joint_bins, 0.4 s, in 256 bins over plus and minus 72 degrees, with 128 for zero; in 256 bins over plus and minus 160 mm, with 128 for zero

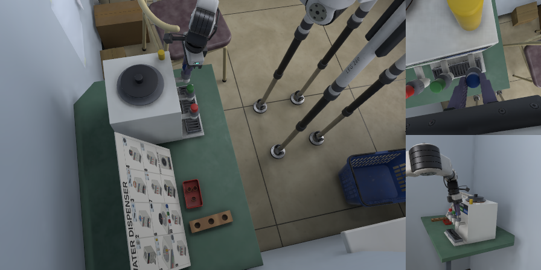R joints 62 103 -93 122 -91 76 -113, 696 -11 206, 20 -3 -98, -10 -100 1, 25. Torso joints 675. Base. Camera 861 561 1121, -15 -32 -94, -95 30 5

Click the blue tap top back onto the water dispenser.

127 126 124 128 124 126 129 33 128 128 128 128
